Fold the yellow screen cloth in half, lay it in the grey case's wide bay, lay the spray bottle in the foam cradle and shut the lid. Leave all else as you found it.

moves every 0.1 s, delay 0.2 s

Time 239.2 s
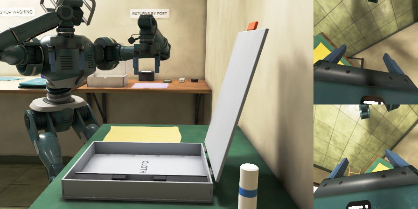C511 R413530561500600501574500567110e350508536 L490536598500600500573500568110e506513664

hold
B501499500
B503497501
B506493503
B509490505
B512486506
B514483507
B517480508
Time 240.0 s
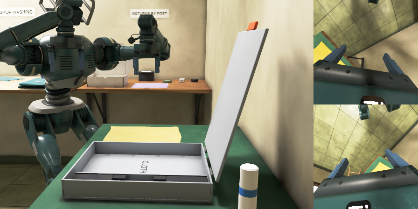C511 R413530558500600500574500568110e351508532 L490536596500600500573500569110e506513661

B520478509
B522475510
B525472511
B527470513
B528468514
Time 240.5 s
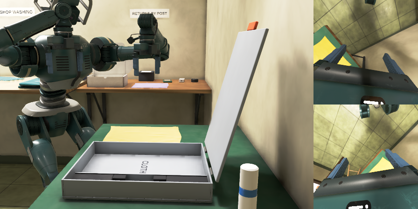C511 R415530544500600500572500570110e353508517 L491536585500600500570500571110e505513651

B530466514
B532464514
B533463515
B533462516
B534461517
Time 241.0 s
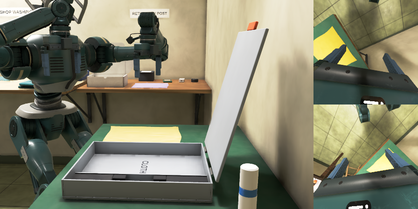C511 R418530523500600501568500573110e358508492 L492536567500600500567500574110e503513634

B535461516
B536461516
B535461516
B535461517
B534462516
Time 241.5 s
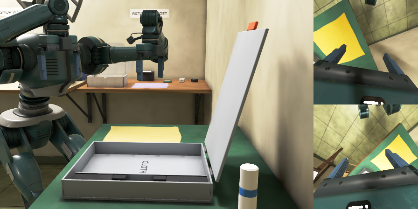C511 R424530497500600501563500577110e366508464 L495536546500600500562500578110e502513613

B533463516
B532464515
B531465514
B529467513
B527469513
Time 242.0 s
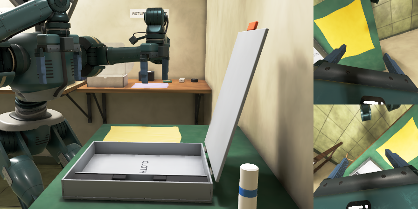C511 R432530473500600501559500581110e376508436 L500536526500600500557500582110e502513593

B526471512
B524474511
B521476510
B518479509
B515482508
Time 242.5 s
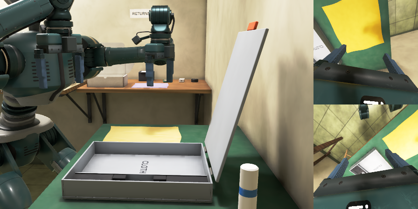C511 R439530454500600501555499584110e384508414 L504536510500600501554499584110e503513577

B513485506
B510488505
B507492503
B504495502
hold
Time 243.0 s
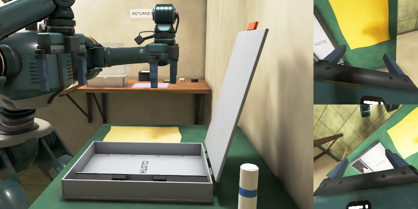C511 R443530443500600501553499585110e390508402 L506536501500600501551500586110e504513569

hold
hold
hold
hold
R504506512500497500460e505492503 L501504501500497500460
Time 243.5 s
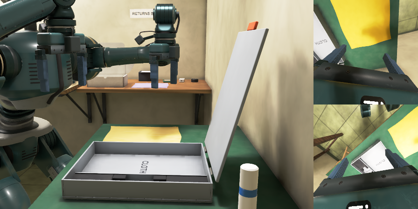C511 R443530442500600501552500585110e390508401 L507536500500600500551500586110e504513567

R509512526500494500460e511486506 L502509501500495500460e501499506
R513517538500491500460e518480510 L503514502500492500460e500496509
R515521544500489500460e526483514 L504516503500490500460e500495511
R516522547500488500462e535492517 L505518504500488500460e499496512
R516522548500488500500 L505518503500488500466e500497510
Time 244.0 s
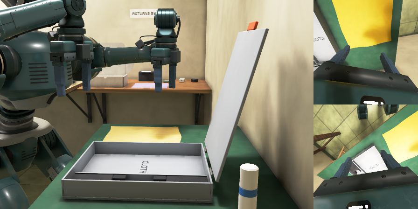C511 R447536454500600500544500590082e395503403 L508540501500600501543499590086e504513569

R516522548500488499500 L504519503500488500500e500498509
R516523547501489499500 L504520503500488500500e500502508
R516522547501489500500 L505519504499488500500e500505508
R517522547500488500500 L505519503499488500500e500508508
R516522548500488500500 L504518503500488500500e500507506
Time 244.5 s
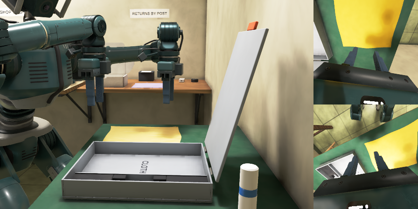C511 R456548479500600500523500597048e415502415 L510550502500600501522499598048e504512574

R515521546501489499500 L504516502500489500500
R513518538501491499500 L503513502500492500500
R510514528500493499500 L502510502500495500500
R506507516500496500500 L501505501500497500500
hold
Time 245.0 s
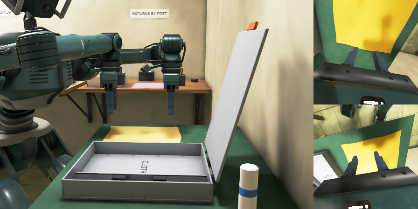C511 R464558502500600500504500600048e432507433 L512559504500600500504500600048e504515577

hold
hold
hold
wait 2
R499514500500501500500 L500513500500501500500
R499528501 L500526499499502501500
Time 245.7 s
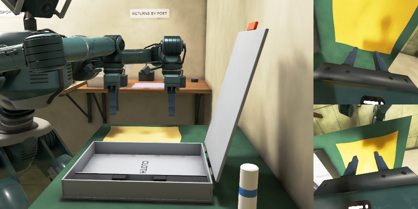C511 R465559505500600500502500600048e435508436 L512560504500600500502500600048e504516577

R499536501500502500500 L500536499
R500536502 L500537500500501500500
R499531501 L499531500
R500521500 L500520500
R500510500 L500510500
